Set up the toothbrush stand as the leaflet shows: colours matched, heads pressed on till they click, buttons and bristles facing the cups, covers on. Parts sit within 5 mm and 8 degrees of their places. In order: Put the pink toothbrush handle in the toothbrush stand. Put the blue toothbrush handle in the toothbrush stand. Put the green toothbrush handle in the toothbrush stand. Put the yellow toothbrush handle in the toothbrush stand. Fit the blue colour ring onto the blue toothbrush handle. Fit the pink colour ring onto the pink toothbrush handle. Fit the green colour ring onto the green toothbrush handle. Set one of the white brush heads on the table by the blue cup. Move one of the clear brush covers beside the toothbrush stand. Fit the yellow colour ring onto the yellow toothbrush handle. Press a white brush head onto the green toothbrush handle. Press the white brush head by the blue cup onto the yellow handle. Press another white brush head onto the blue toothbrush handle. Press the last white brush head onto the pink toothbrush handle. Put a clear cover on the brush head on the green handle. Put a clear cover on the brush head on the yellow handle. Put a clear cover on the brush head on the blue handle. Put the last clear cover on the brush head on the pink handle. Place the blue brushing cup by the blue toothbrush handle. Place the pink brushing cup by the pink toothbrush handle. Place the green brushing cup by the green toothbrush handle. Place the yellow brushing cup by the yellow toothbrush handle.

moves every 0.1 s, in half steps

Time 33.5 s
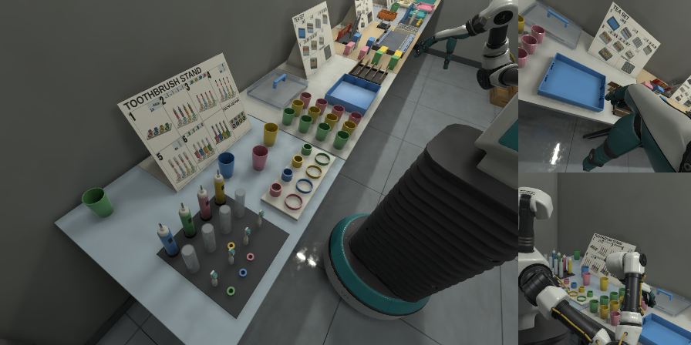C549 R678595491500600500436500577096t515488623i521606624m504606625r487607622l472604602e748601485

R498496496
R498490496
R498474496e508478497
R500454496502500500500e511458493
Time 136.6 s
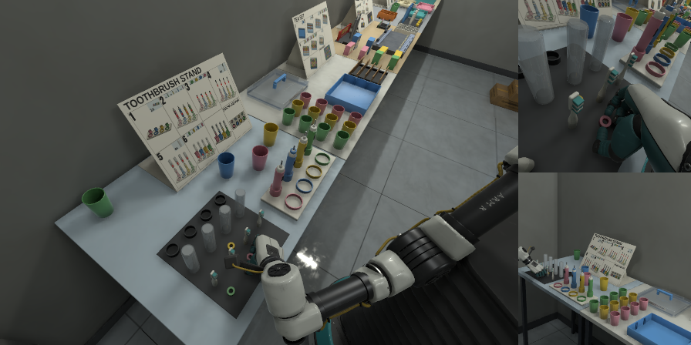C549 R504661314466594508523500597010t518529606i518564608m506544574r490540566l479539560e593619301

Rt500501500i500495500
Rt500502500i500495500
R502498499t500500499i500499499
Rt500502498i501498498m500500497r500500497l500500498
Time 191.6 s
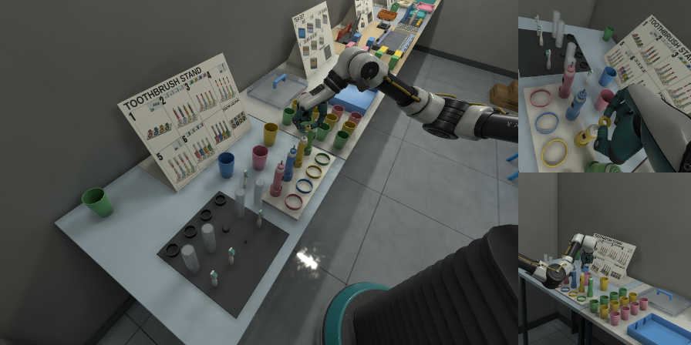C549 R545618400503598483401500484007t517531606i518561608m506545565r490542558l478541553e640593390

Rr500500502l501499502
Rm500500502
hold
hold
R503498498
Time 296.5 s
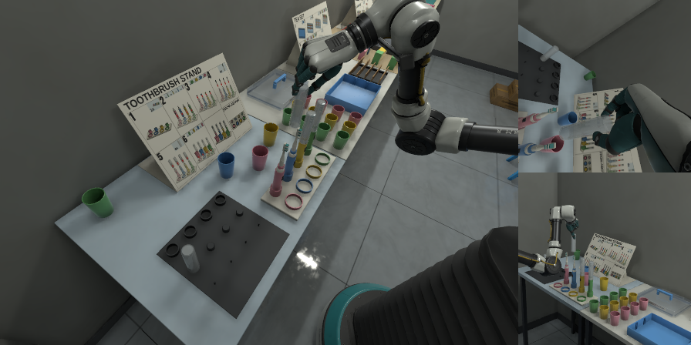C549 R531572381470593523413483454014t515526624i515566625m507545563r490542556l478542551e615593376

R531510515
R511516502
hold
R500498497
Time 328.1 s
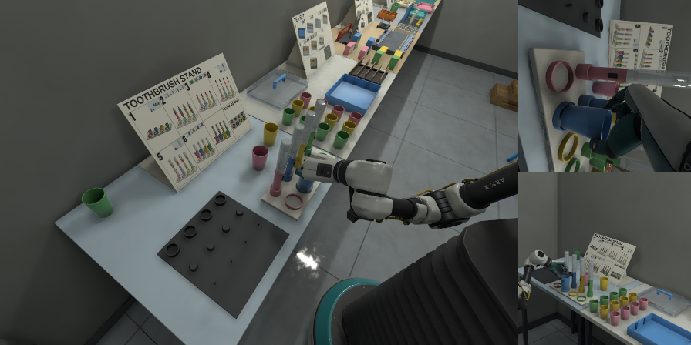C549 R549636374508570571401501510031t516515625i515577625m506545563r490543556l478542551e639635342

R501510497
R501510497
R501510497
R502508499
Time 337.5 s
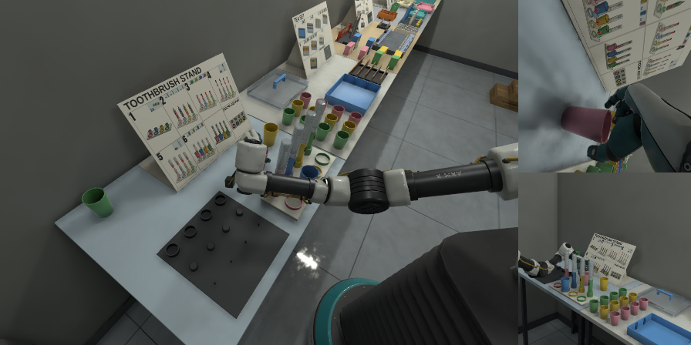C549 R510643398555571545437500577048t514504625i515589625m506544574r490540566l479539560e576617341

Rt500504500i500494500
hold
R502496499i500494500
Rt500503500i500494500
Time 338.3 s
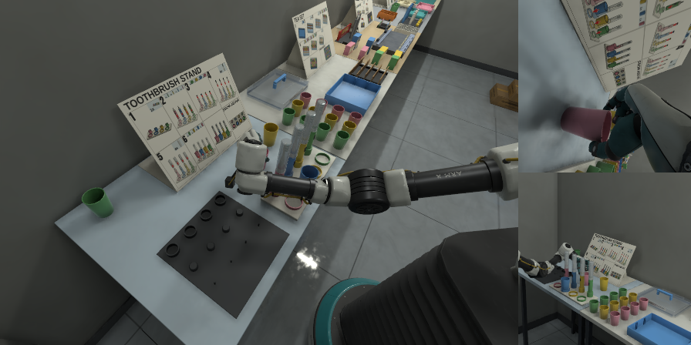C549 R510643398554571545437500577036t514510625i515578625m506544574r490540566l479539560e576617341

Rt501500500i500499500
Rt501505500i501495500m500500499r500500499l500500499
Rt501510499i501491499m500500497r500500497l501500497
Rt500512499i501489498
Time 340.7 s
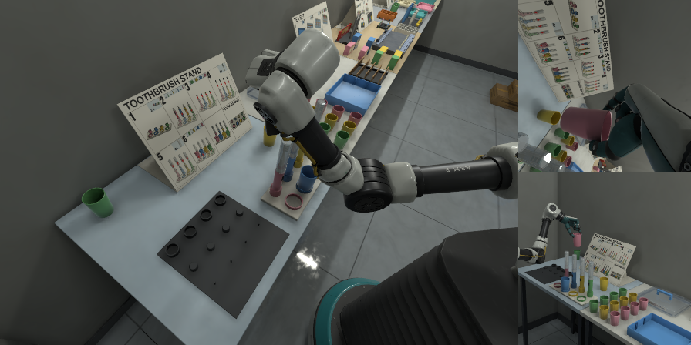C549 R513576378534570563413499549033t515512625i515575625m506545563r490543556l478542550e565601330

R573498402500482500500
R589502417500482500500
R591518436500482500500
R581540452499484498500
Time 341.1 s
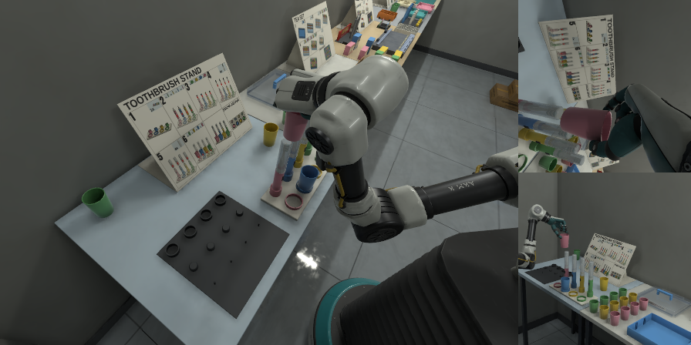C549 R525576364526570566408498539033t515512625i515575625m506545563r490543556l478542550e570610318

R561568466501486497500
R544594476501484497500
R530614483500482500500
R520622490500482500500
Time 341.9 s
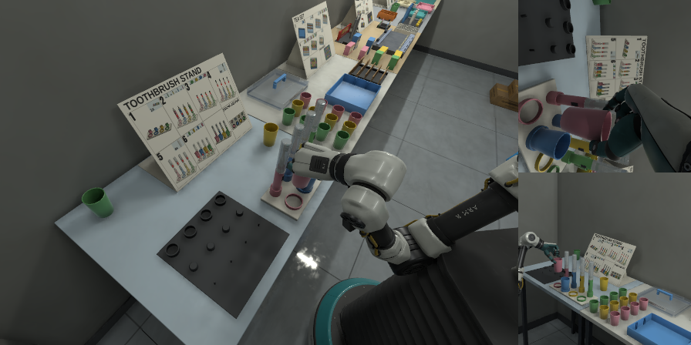C549 R537613357512570571402498518033t515512625i515575625m506545563r490543556l478542550e604641313

R505608497500488500500
R504584498500490500500
R502554499
R501524497
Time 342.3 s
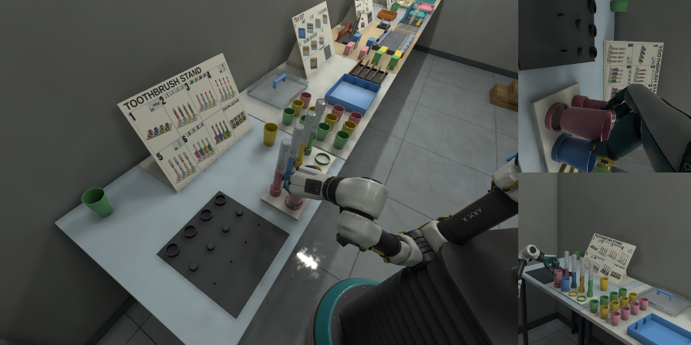C549 R537634357507570571401499511033t515512625i515575625m506545563r490543556l478542550e618647315

hold
hold
hold
hold
R503500501
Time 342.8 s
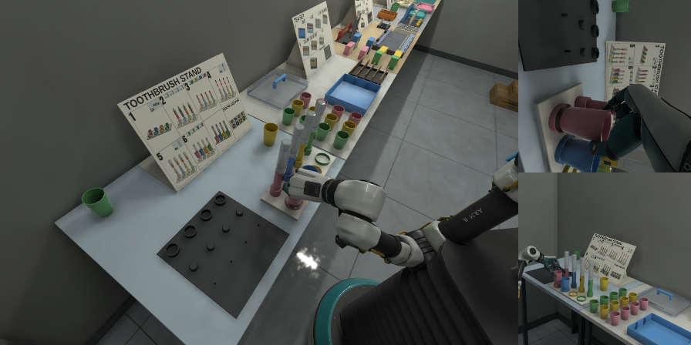C549 R537635357507570571401499511033t515512625i515575625m506545563r490543556l478542550e619647315

R503504501500498500500
R502508499
R502508499
R501510497
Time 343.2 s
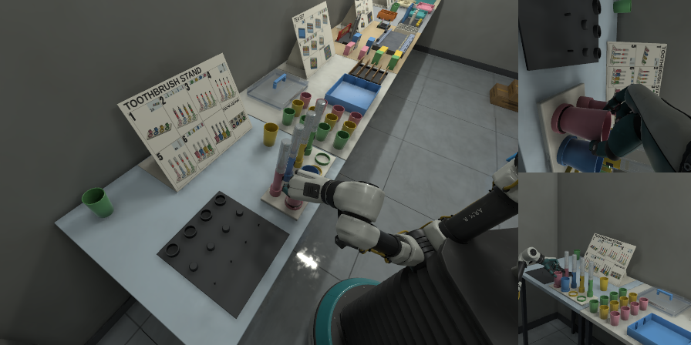C549 R537637357506570571400499510033t515512625i515575625m506545563r490543556l478542550e620648316

R504510498
R504510498
R504510498
R501508497
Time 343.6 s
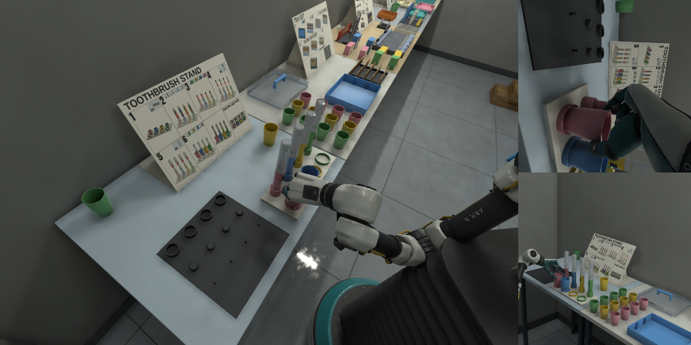C549 R537640357506570571400499510033t515512625i515575625m506545563r490543556l478542550e622648316

R501504497
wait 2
Rt500508499i501492499
Rt500502500i500498500
Rt500498500i500501500
Rt500496500i500503500
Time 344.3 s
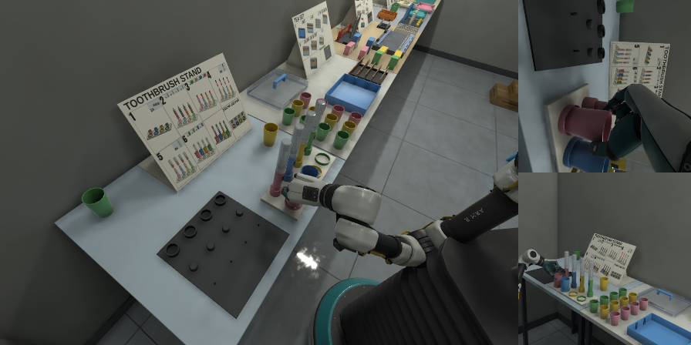C549 R537640357506570571400499510035t513511624i515577626m506545563r490543556l478542550e622648316

Rt501494500i501509500m500500501r500500501l500500501
Rt501493500i500510500m500499505r500498504l500498504
Rt501499500i500507500m500498507r500499503l501497504
Rm500499507r500498506l501499503
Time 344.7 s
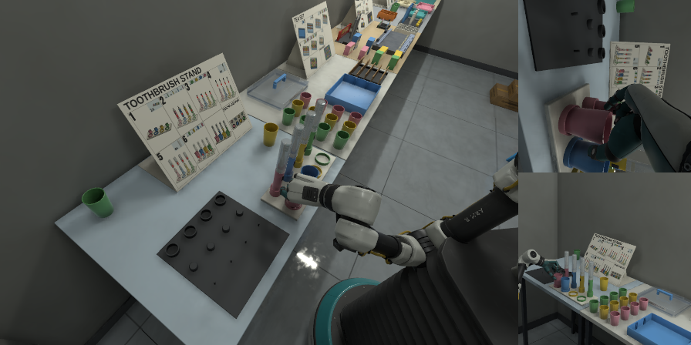C549 R537640357506570571400499510045t514505624i515586626m506544566r490542558l478541553e622648316

R502490499t501499500i500503500m500500506r500500504l500500502
R502476499r500500504l500500502
R499460498t500498500r500500502
R491444495m500500501r500500502l500500502
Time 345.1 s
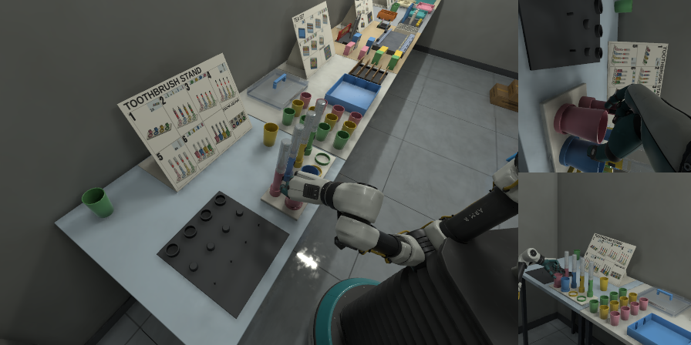C549 R537637357506570571400499510047t515504624i515589626m506543573r490541564l478540556e620648316

R475442490m500500501
R445450482r500500502l501500502
R422466476r500499501
R422480476r500499501
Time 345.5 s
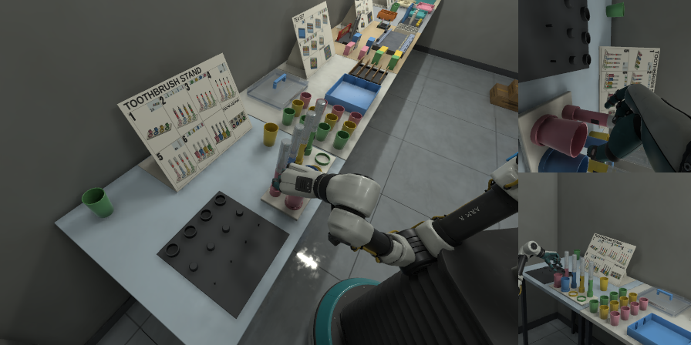C549 R528628355506570571400499510047t515504624i515589626m506543574r490541566l479540558e608643313

R442488481l500500501
R471494490
hold
hold
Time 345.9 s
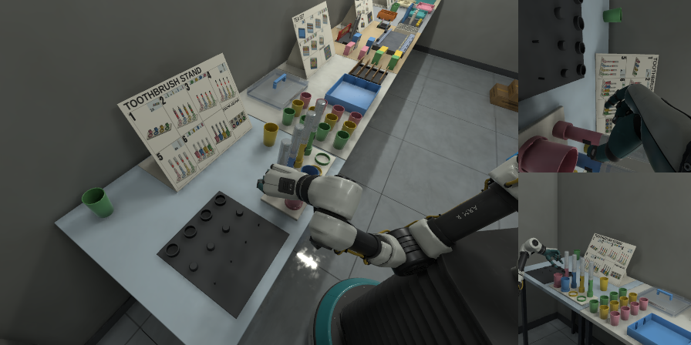C549 R520627353507570571401499510047t515504624i515589626m506543574r490540566l479539559e602640312

R504496498
hold
B500500501
B501498508
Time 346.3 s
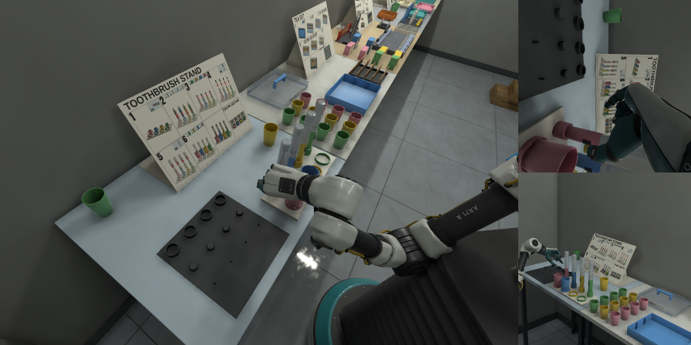C549 R520627353506570571400499510047t515504624i515589626m506543574r490540566l479539559e602640312

B503494519
B506490533
B508487545
B510484556
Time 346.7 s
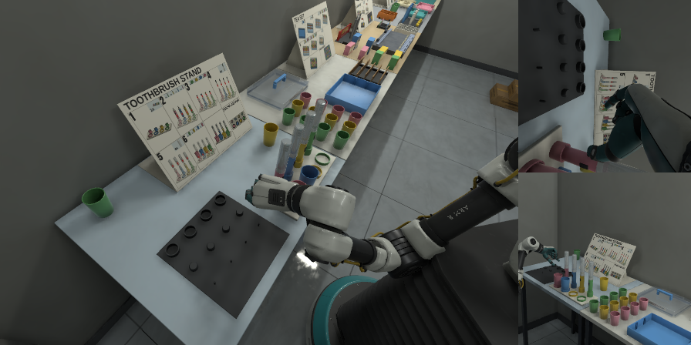C549 R512627344500570572400499501047t515504624i515589626m506543574r490540566l479539559e597640311

B511482564
B512480572
B514478578
B515477581
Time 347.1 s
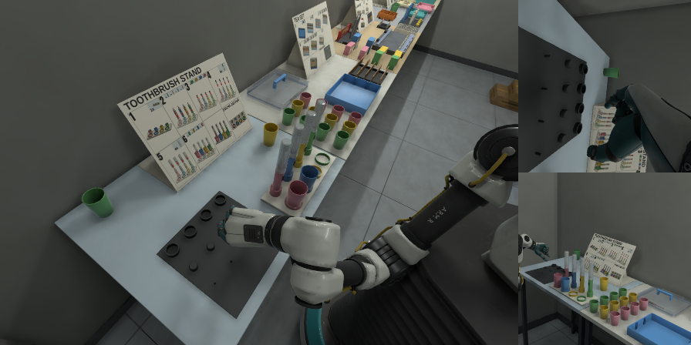C549 R497627322486570570402499482047t515504624i515589626m506543574r490540566l479539559e586640306

B515477582
B514477581
B514478578
B513479573
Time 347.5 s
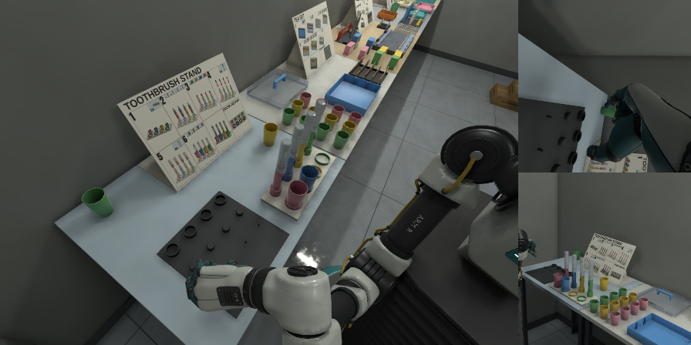C549 R483627290469570564410499457047t515504624i515589626m506543574r490540566l479539559e575640298

B511482565
B510484556
B508487546
B506490534
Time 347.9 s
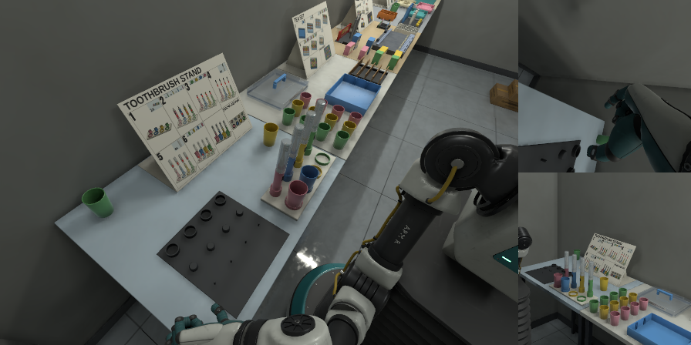C549 R479627271460570559416499445047t515504624i515589626m506543574r490540566l479539559e568640290

B503494521
hold
hold
hold
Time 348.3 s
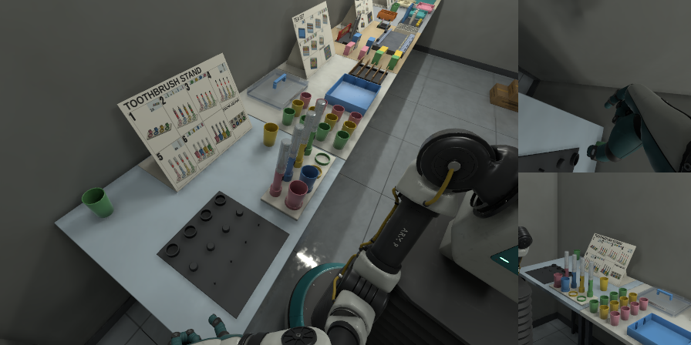C549 R479627266458570558419499442047t515504624i515589626m506543574r490540566l479539559e567640289

hold
hold
hold
hold
hold
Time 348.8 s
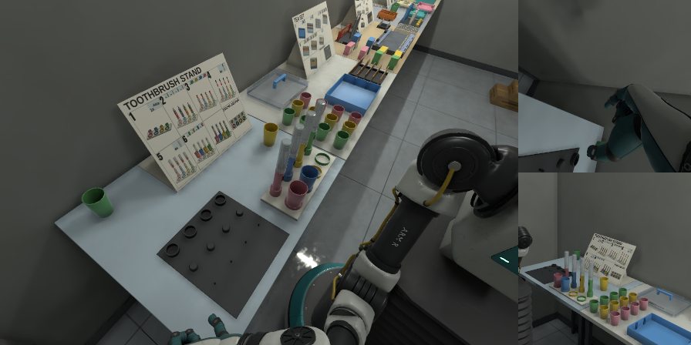C549 R478627266458570558418499442047t515504624i515589626m506543574r490540566l479539559e567640289

R487496511
R465496524
R435494542
R418494552500498500500
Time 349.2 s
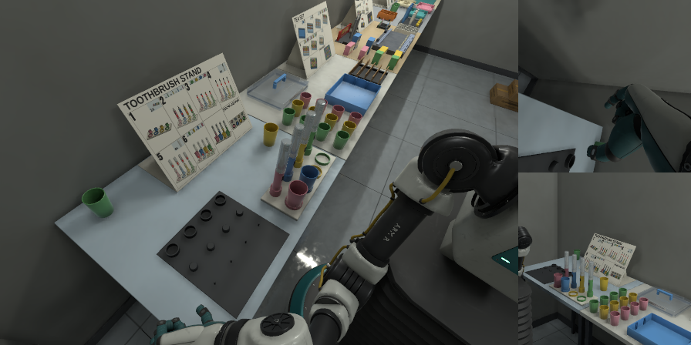C549 R470627271458570558418499442047t515504624i515589626m506543574r490540566l479539559e560640294

R407492560
R404492563
R404492563498498499500
R404492565
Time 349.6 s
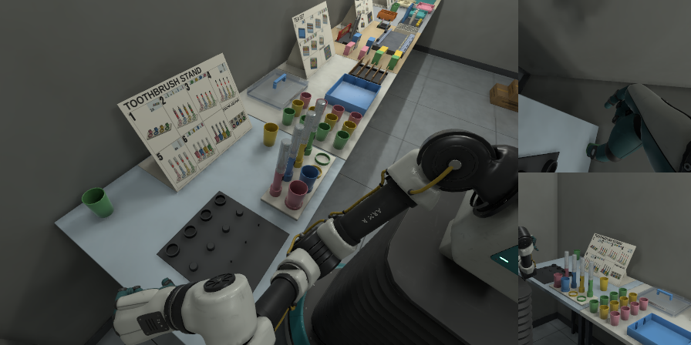C549 R454627281458570558419499441047t515504624i515589626m506543574r490540566l479540559e543636309

R407492568500496500500
R408492573
R413492576
R415492579498498501500
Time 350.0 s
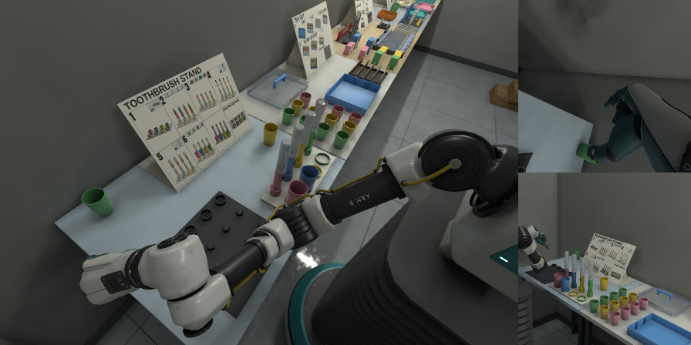C549 R436626294457570557420500440047t515504624i515589626m506543574r490540566l479540559e531628323

R419492584
R422492589500496500500
R428494592
R431494595
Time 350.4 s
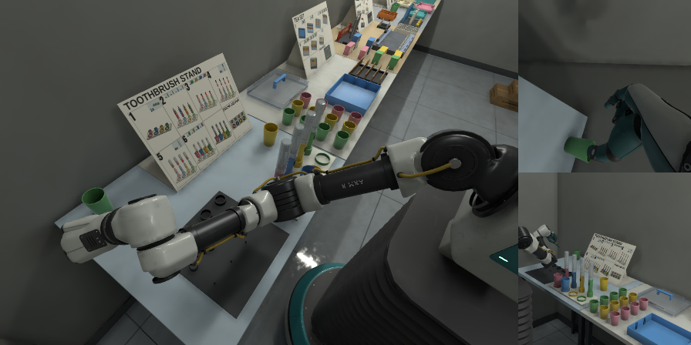C549 R419626313457570556421500439047t515504624i515589626m506543574r490540566l479540559e524619335

R435492596498498501500
R437492597
R438496599499496502500
R439502597
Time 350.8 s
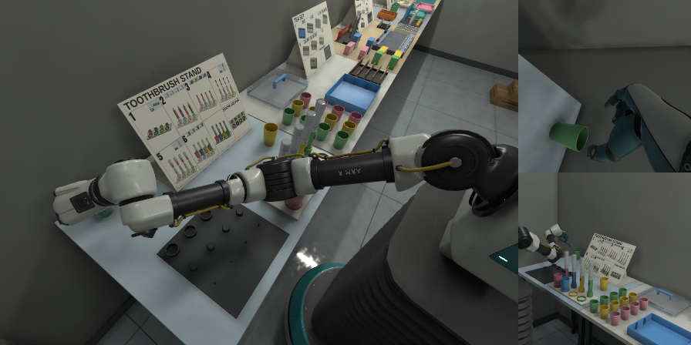C549 R406626331456571555422500438047t515504624i515589626m506543574r490540566l479540559e520611343

R444510593500498500500
R451518582
R468530556
R484534527
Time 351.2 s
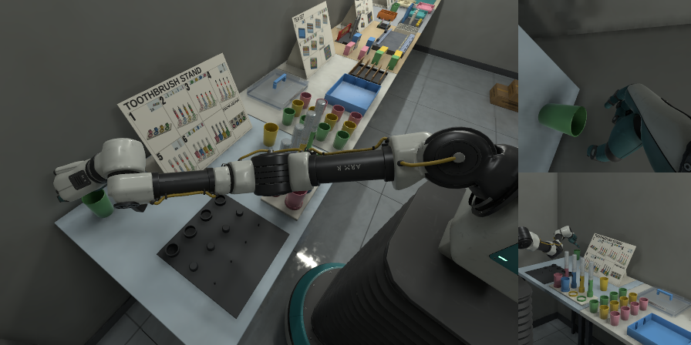C549 R397630345456571555422500437047t515504624i515589626m506543574r490540566l479540559e515604341

R498524506
hold
hold
hold
hold
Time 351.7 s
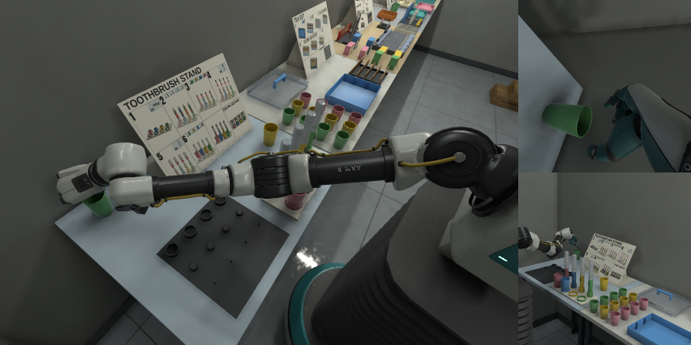C549 R397633345456571555422500437047t515504624i515589626m506543574r490540566l479540559e515604340

hold
R506496500
hold
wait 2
R506518500
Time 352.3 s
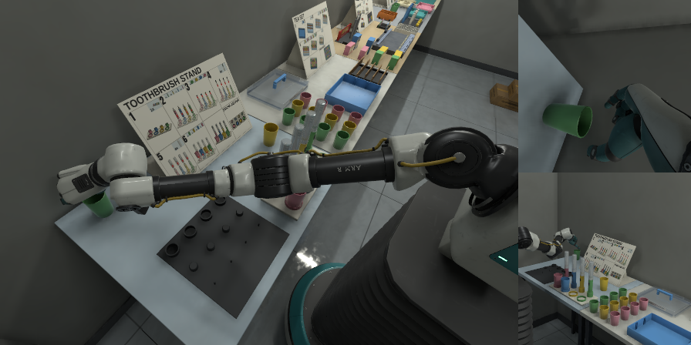C549 R397633345456571555422500437047t515504624i515589626m506543574r490540566l479540559e515605340

R508540500500498500500
R508554500
R506546500
R504528499
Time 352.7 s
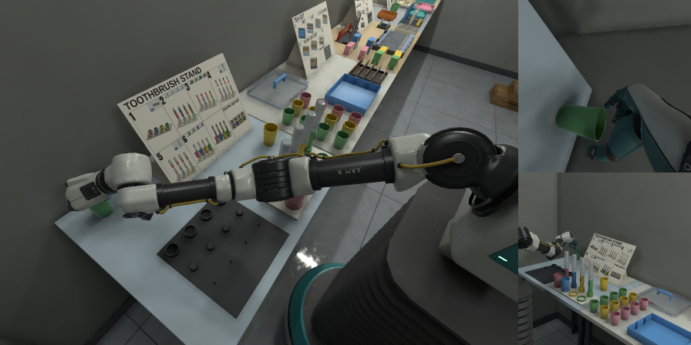C549 R397640345455571555423500437047t515504624i515589626m506543574r490540566l479540559e516607339

hold
hold
R506494500t500505500i500496500
hold
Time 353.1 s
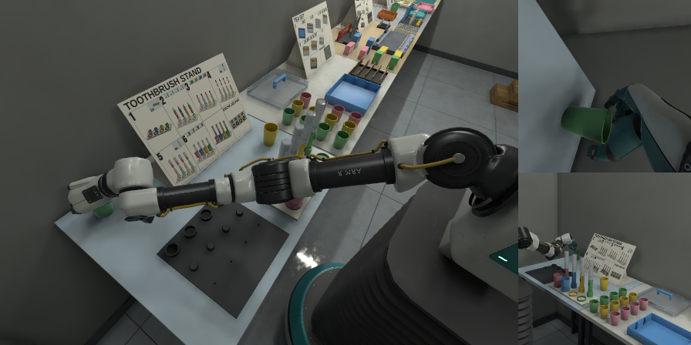C549 R397643345455571554423500436046t515505624i515589626m506543574r490540566l479540559e516607338

Ri500496500
Rt500504500i500496500
Rt500504500i500496500
Rt500504500i500496500
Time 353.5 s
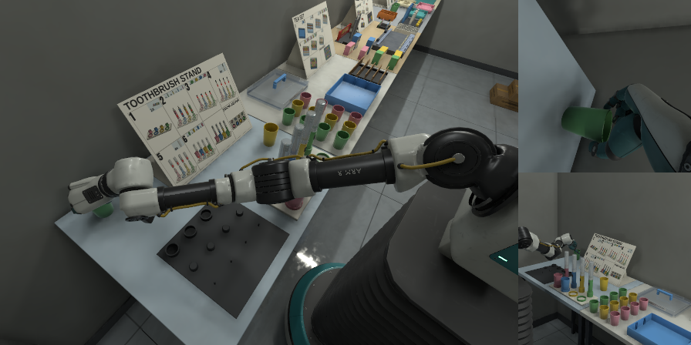C549 R397643345455571554423500436038t515511624i515583626m506543574r490540566l479540559e517607338

Rt500504500i500495500
Rt500503500i500495500
Rt500503500i500495500
Rt501500500i500499500
Rt500505499i500495499m500500499r500500499l500500499
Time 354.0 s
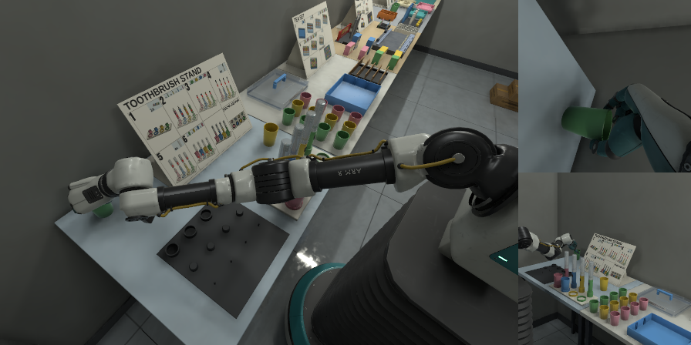C549 R397643345455571554423500436033t515513624i515578626m506543574r490540566l479540559e517607338

Rt501510499i501491499m500500497r500500497l500500497
Rt500512499i501489499l501500497
Rt500511499m500500497r500500497
Rt500512499i501487498m500500497r500500497l501501498
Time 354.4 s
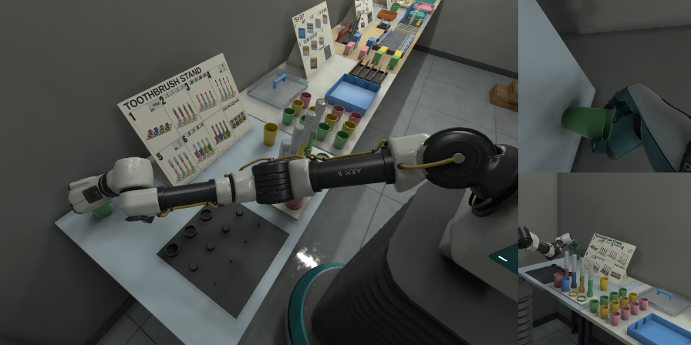C549 R397643345455571554423500436030t515515624i515577626m506543571r490540563l479540556e517607338

Rm500500497r500500497l500500498
Rm500500497r500500497l500500498
Rm500500497r500500497l500500498
R504484499
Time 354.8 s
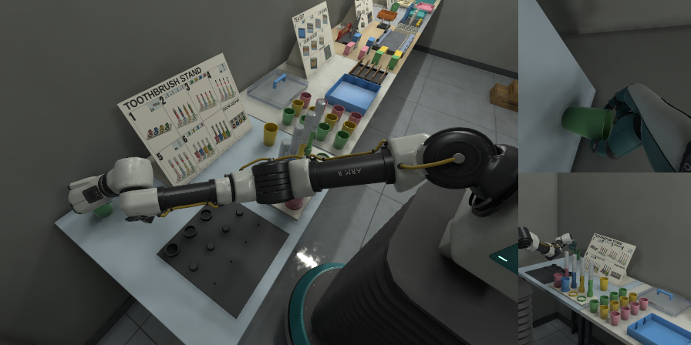C549 R397643345455571554423500436031t515515624i515577625m506544567r490540560l479540554e517607338

R504468499t500513498m500500497r500501498l500501498
R512446487
R523430467500498500500
R535422441m500501498r499501499l500501499
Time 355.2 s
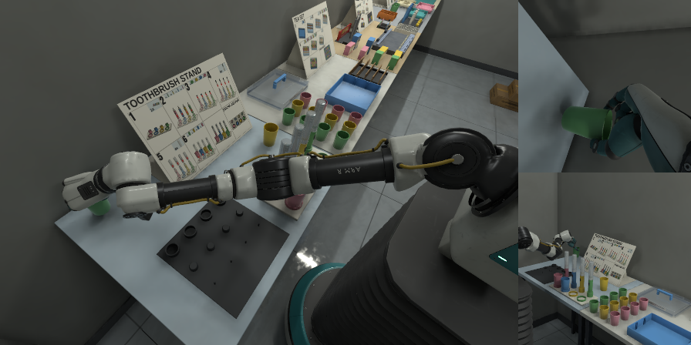C549 R399636343455571554423500436030t515515624i515577625m506544564r490541558l478541552e517607341

R544420423500496500500
R549424410500496500500
R553430404500494500500r500501499
R554434401500494500500
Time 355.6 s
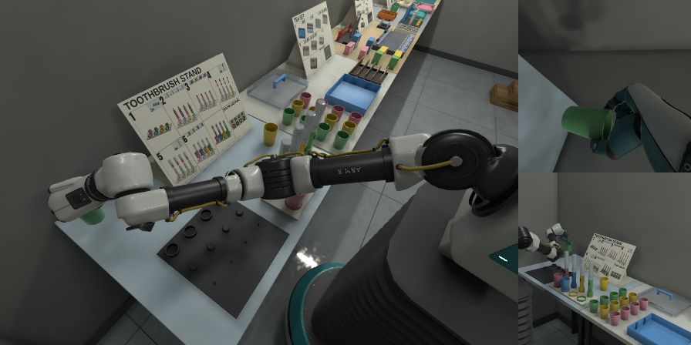C549 R406622327453571553425500434031t515515624i515577625m506545563r490542557l478542551e519609342

R554434401500494500500
R554436401500496500500
R557434405500496500500
R560434406500494500500
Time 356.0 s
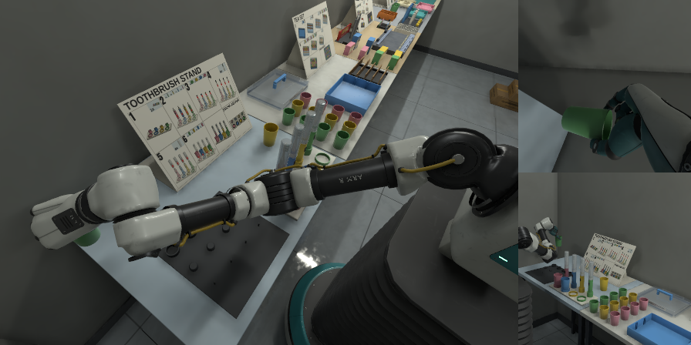C549 R416611309451570552427500432031t515515624i515577625m506545563r490542556l478542551e519612332

R566434410500494500500
R570434411500494500500
R574434416500494500500
R578434419500494500500
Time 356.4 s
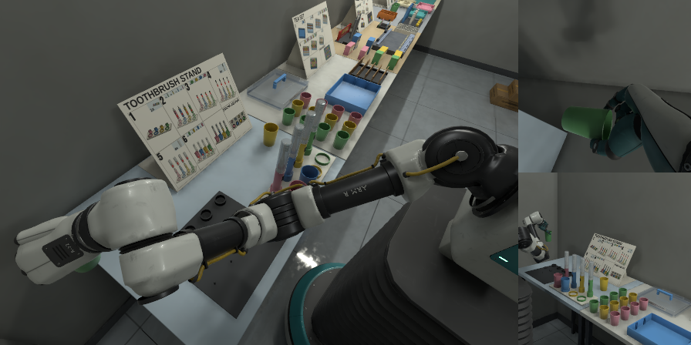C549 R427601294449570550430500429031t515515624i515577625m506545563r490542556l478542551e520614318

R581434422500494500500
R584436427500496500500
R587436430500496500500
R589436431500496500500
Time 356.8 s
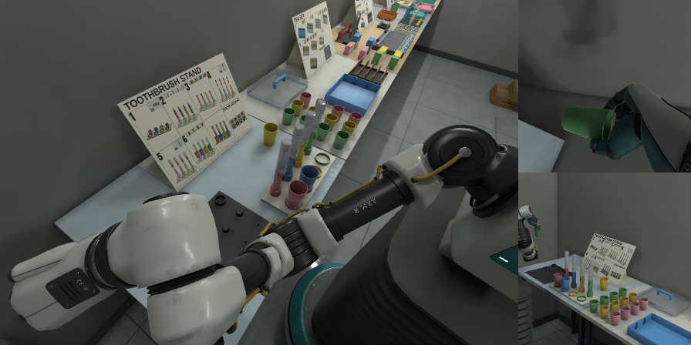C549 R443588278447570548432499426031t515515624i515577625m506545563r490542556l478542551e523614300

R589436431502494501500
R589436433
R589436433501496498500
R578444442501496498500
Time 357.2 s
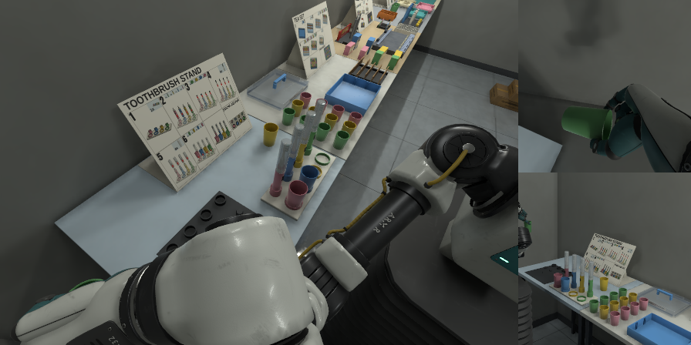C549 R458578267445570546435499424031t515515624i515577625m506545563r490542556l478542551e532609279

R562454453
R541470470
R520484487
hold
